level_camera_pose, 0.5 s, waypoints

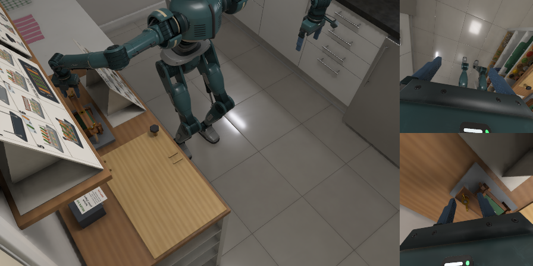R -602 1250 1128, 0 100 0, 100 0 -1, 50. L 482 1011 1231, 0 100 0, -76 0 -65, 110. Base. Camera 1403, 1 81 59, 100 -1 0
R349812532500600500600500499050 L620753558500600500424500435110 B500500500

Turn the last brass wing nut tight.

R343812526500600500598500517050
